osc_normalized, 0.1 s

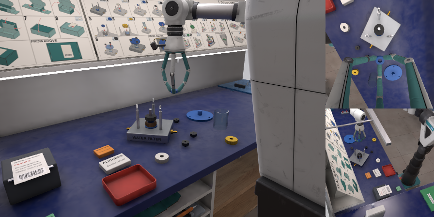R 587 -268 177, 1 1 -100, 67 -74 0, 22, tips 0 -17 199, 16 9 199, -15 8 199. Base. Camera -56 272 408, 75 -56 -35, -60 -80 -2

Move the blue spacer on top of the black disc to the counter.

[-0.027, -0.093, -0.137, -0.004, -0.001, -0.001, 0.93, 0.000, 0.000, 0.000, 0.000, 0.000, 0.000, 0.000, 0.000, 0.000, 0.000, 0.000, 0.000]
